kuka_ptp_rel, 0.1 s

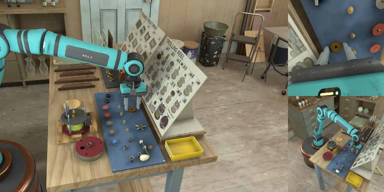R joints 34 18 85 0 77 -102, 705 -434 22, 0 0 -100, -93 38 0, 45. Camera 113 -1252 742, 53 65 -54, 80 -60 6

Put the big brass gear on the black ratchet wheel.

PTP_REL {A1 0.06, A2 0.04, A3 0.00, A4 0.00, A5 -0.04, A6 -0.06}
